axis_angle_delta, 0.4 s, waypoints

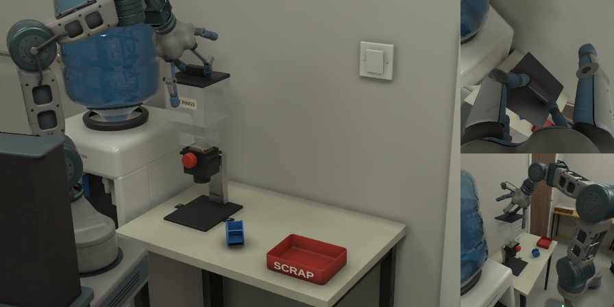R 518 -78 1178, 59 -17 -79, -27 -96 0, 49, tips 0 -33 156, 105 0 153, 0 35 157, -104 0 153. Camera -1155 -788 1659, 87 33 -36, 34 -94 -4

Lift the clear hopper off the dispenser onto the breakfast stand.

position: -1.1 -5.7 2.0; rotation: 0.25 -0.27 0.93 0.8; gripper: 3.5; thumb: 0.0 2.7 -1.4; index: -0.6 0.0 0.2; middle: 0.0 -4.6 -2.7; ring: 0.4 0.0 0.2
